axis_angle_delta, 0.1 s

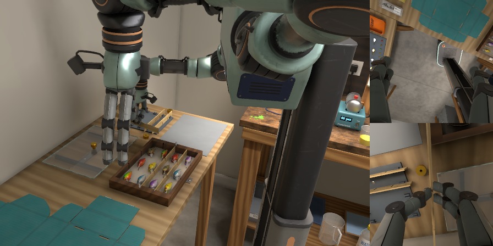R 402 -440 84, 3 -1 -100, 49 87 0, 0, tips 0 -6 145, 12 8 146, -12 8 146. L 314 326 461, 0 0 -100, 0 -100 0, 126, tips 0 75 145, 12 -74 147, -12 -74 147. Base. Camera 212 856 763, 0 -89 -46, -100 -3 7

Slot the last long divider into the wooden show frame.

right position: -1.8 4.3 0.0; rotation: -0.08 0.02 1.00 24.6; gripper: 0.0; thumb: 0.0 2.4 -1.5; index: 0.0 -1.9 -1.0; middle: 0.0 -1.9 -1.0
left position: 0.0 0.0 0.0; rotation: -0.59 0.80 -0.10 0.1
base: 0.0 0.0 0.0
